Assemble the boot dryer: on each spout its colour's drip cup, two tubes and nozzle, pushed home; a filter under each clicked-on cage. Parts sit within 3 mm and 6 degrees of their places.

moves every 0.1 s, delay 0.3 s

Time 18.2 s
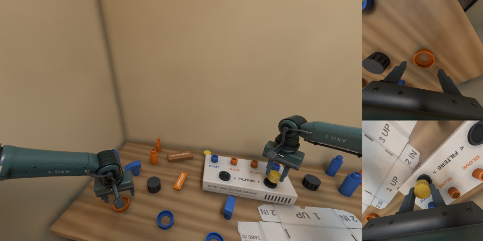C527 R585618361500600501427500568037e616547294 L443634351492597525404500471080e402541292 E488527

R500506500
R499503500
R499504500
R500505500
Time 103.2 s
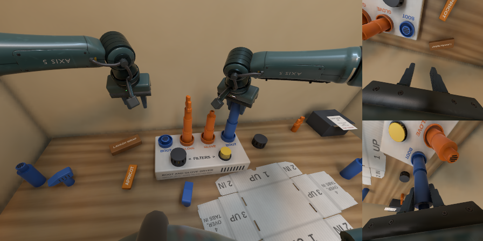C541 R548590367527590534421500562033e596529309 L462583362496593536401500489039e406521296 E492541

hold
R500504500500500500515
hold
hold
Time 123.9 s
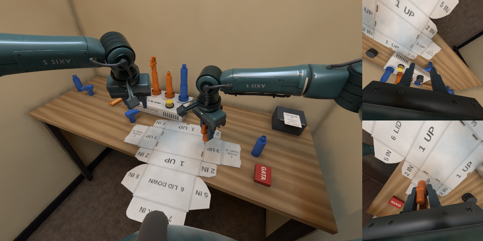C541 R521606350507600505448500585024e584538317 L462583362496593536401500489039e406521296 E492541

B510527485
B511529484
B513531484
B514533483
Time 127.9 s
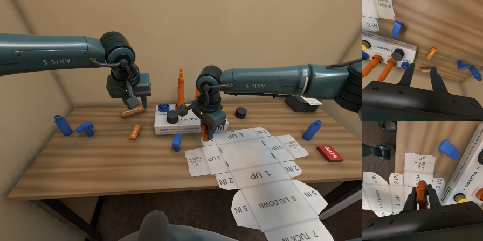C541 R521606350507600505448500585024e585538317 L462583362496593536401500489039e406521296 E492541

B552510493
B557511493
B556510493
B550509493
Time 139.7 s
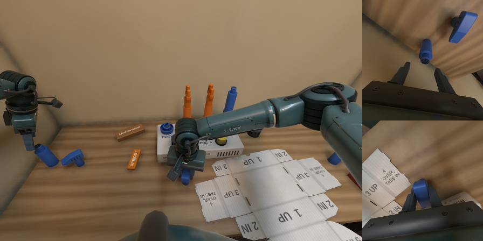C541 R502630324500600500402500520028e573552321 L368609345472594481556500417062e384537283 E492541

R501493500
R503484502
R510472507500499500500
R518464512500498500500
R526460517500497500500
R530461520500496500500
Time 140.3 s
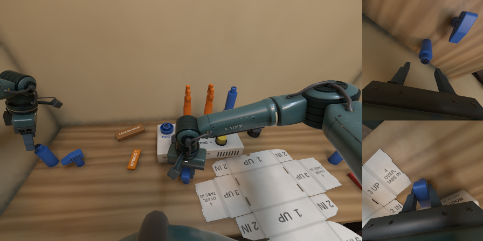C541 R503627325500600500402500520027e575551320 L368609345472594481556500417062e384537283 E492541

R531462523500496499500
R530463524499496499500
R529462527500496500500
R528462527500496500500e514482490
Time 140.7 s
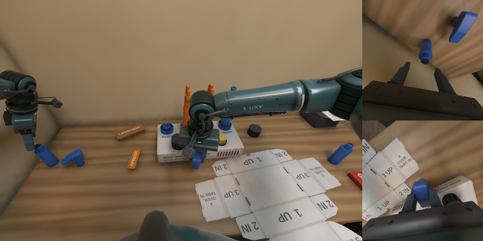C541 R512612331500600501401500516027e585542317 L368609345472594481556500417062e384537283 E492541

R526462529500496499500
R525463529500496499500
R523463530500495500500
R522462532500495500500
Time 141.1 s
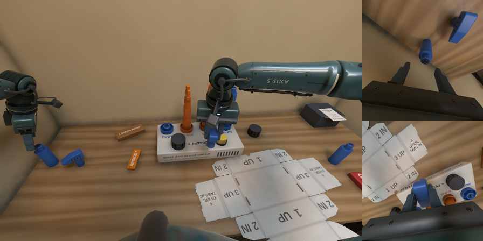C541 R524596342500600500400500510027e593535312 L368609345472594481556500417062e384537283 E492541

R521463532500496500500
R519463533501496499500
R518464534501496499500
R517466535500496500500
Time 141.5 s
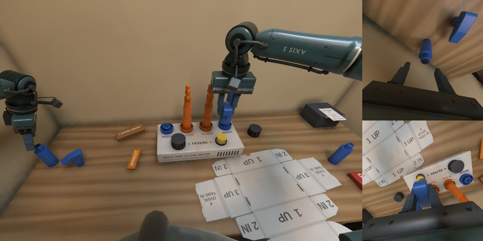C541 R534580355500600500400500503027e595530310 L368609345472594481556500417062e384537283 E492541

R516476537500496500500
R514488536501496499500
R510499529501497499500
R506504519501498499500
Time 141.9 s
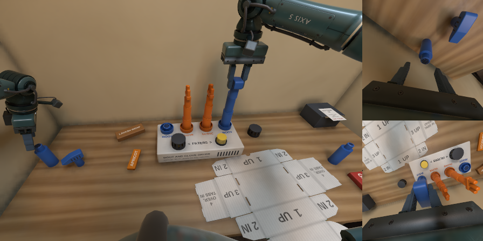C541 R542565369500600500400500497027e589525312 L368609345472594481556500417062e384537283 E492541

R503504509
hold
hold
hold
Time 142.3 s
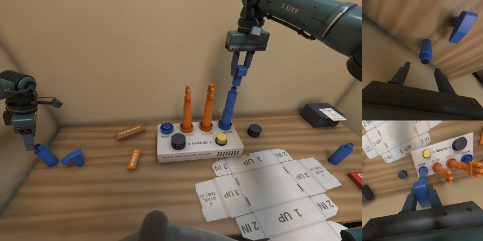C541 R546562381501600501400501493027e581524316 L368609345472594481556500417062e384537282 E492541

hold
R500502502500499500500 L501507499
R499505503 L502516498
R498507504500499500500 L501527498
R498507503500499500500 L500534500
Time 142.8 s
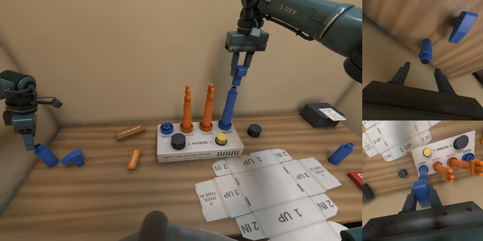C541 R547563382501600501400501492027e580524316 L368609345472594481556500417062e384537283 E492541

R499508501500499500500 L500538500
R500509500 L501537500
R501509500 L500527500
R500508500 L500515501
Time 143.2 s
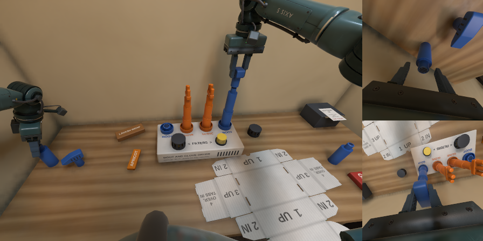C541 R546565383501600501400501491027e579526317 L369619344472594481556500417062e385542284 E492541

R500508500 L500506501
R500508500
R500509500
R500508500
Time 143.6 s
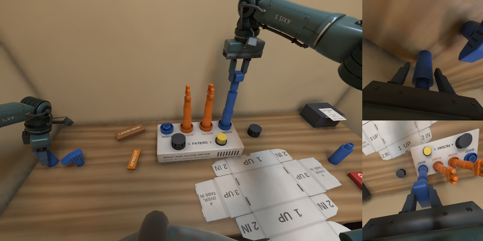C541 R546569383501600501400501490027e580527317 L369630344472594481556500417062e387548286 E492541

R501505500
R501505500
hold
L500500500500500500473
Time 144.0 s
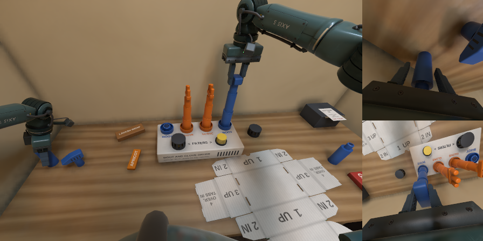C541 R546572383501600501400501490027e581529317 L369631345472594481556500417062e387549286 E492541

hold
hold
hold
hold
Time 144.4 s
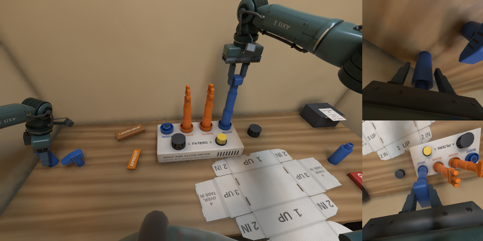C541 R546572383500600501400501490027e581529317 L369631344472594481556500417058e387549286 E492541

hold
L501500501500500500494
hold
hold
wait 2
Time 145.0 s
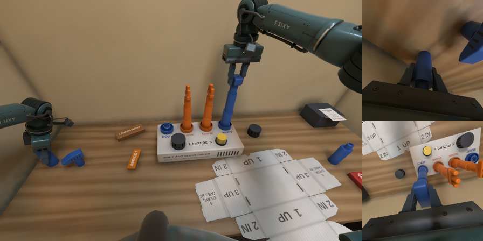C541 R546572383500600501400501490027e581529317 L369631345472594481556500417039e387549286 E492541

hold
R501505501500500499515
hold
R500503501500500500500
hold
R500496499 L500496500
R500489499 L501488500500501500500
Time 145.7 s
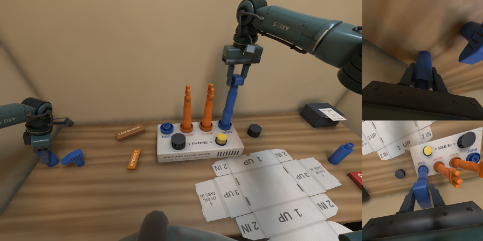C541 R546573383501600501400501490040e581529317 L369631344472594481556500417039e387549286 E492541

R500480499 L507477502500504500500
R501472499 L516466506500509500500
R507471497501502500500 L525461508500513500500e499474499
R518471494501504500500e511484490 L531460510500516500500
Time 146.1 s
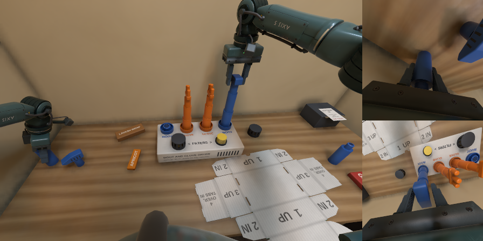C541 R546571383501600501400501490042e581528317 L369629344472594481555500417039e386547285 E492541

R531478490502507500500 L535466511500519500500
R543490486503510501500 L536475511500519500500
R549506483503511500500 L536484511499519500500
R549517483503510500500 L536490512499519500500
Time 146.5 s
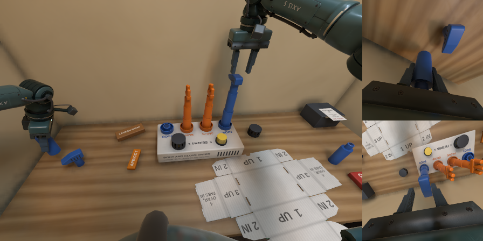C541 R550559381501600502400501493042e582523315 L378614347469594487540501408039e385537284 E492541

R547524484503510500514 L536495512500519500500
R546527485503510500500 L536498512500519500500
R546528484503510499500 L537498511500519500500
R546528484502510499500 L536498511500519500500
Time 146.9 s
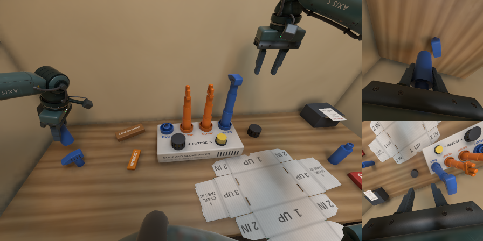C541 R568560375501600507400501507042e599524306 L393606352466594496513500401039e388533286 E492541

R546527484502510499500 L536499512500519500500
R547527484503511499500 L537499512500519500500
R546528484503510499500 L537499511500519500500
R547527483503510499500 L536498511501519500500
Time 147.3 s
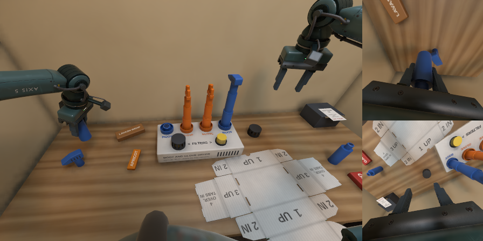C541 R588571369503599511402501522056e613531294 L408605357466594505485500401039e393532290 E492541

R547527483503510499500 L536498512500519500500
R546527484503510499500 L537498511500519500500e518496510
R546527484503510498500 L538498511500519500500
R547527484503510498500 L537498511500519500500
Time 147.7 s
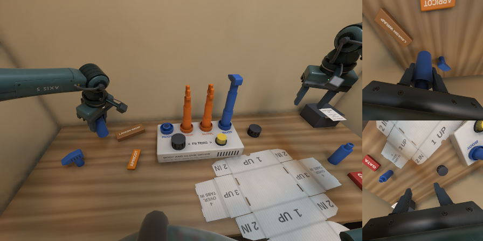C541 R607583362506599514407500537056e623538282 L424604361469594515458500409039e399531294 E492541

R547527483503510498500 L536498511500519500500
R547527483502510498500 L536498511500519500500
R545525484502510498500 L538498511501519500500
R542524485502510498500 L538498511501519500500
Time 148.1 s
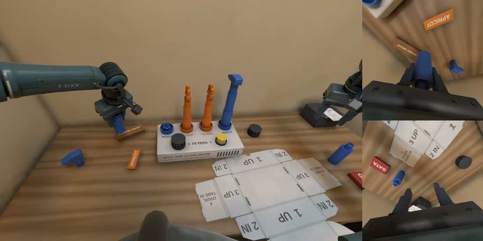C541 R627594355510598518413500550056e628542271 L440603366474594522435500424039e407531299 E492541

R535520487502508499500 L538499511500519500500
R523513491502505499500 L537498511500519500500
R513507496 L538499510500520500500
L537500510500519500500
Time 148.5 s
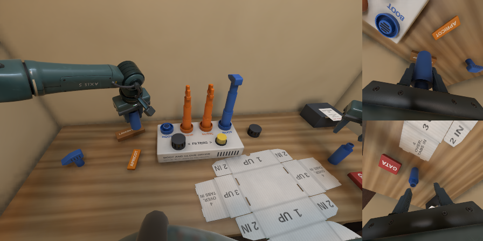C541 R645605349515597519422500562056e630545264 L455602370481594529417500445039e415532302 E492541

L536503510500518500500
L534507509500517500500
L528508507501514499500
R500500500500501500500 L519507505501510499500
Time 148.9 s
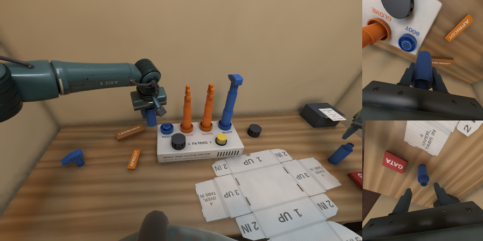C541 R652609346517597520424500565056e630545262 L471602375489594533405500470039e424534305 E492541

L510504503501506500500
hold
L501500500
hold
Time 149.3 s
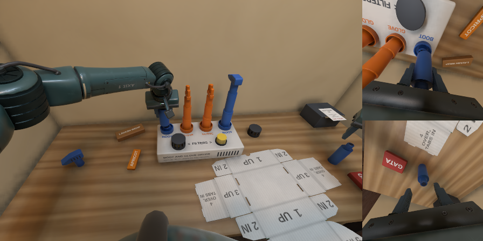C541 R652609347517597520425500566056e630545262 L483605378497594535400500490039e432538307 E492541

hold
R500502503 L500505500
R500505506 L501509501
R500507506 L501512501
R500510504 L500510501
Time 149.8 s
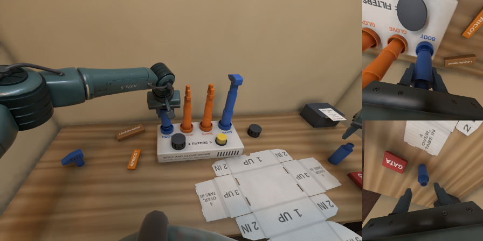C541 R652609347517597520425500566056e630545262 L484605378497593536400500492039e432538307 E492541

R501520501 L499509500
R501532500 L500508500
R500538500 L500509500
R500537500 L500508500
